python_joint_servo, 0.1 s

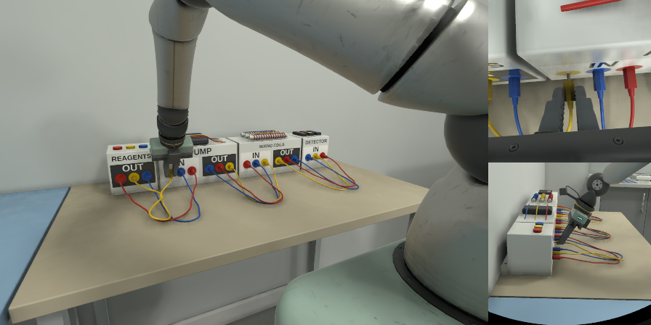R joints -43 57 -38 84 48 23 -13, 718 194 843, 50 -1 -87, -2 -100 0, 12. Torso joints 497. Camera -57 323 1072, 87 -42 -25, -44 -90 1
arm.servo_j([-0.744, 0.992, -0.660, 1.471, 0.844, 0.408, -0.228])
arm.gripper.move(0.012)
torso.move(0.497)

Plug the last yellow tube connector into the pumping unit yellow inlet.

arm.servo_j([-0.731, 1.011, -0.663, 1.435, 0.841, 0.414, -0.221])
arm.gripper.move(0.000)
